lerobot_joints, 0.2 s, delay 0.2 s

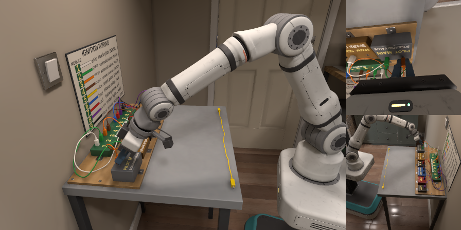R joints -35 29 90 -24 30 38, 647 358 933, 55 14 -82, -25 97 0, 11. Torso joints 364. Base. Camera 279 785 1350, 36 -81 -46, -92 -39 -4
{"j1.pos": -35.1, "j2.pos": 29.0, "j3.pos": 90.3, "j4.pos": -23.7, "j5.pos": 30.0, "j6.pos": 37.7, "grip.pos": 10, "t1.pos": 363.8, "forward.pos": 0.0, "left.pos": 0.0, "turn_left.pos": 0.0}

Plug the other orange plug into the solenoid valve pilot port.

{"j1.pos": -34.8, "j2.pos": 31.8, "j3.pos": 88.8, "j4.pos": -21.5, "j5.pos": 31.0, "j6.pos": 35.5, "grip.pos": 0, "t1.pos": 363.4, "forward.pos": 0.1, "left.pos": 0.0, "turn_left.pos": 0.0}
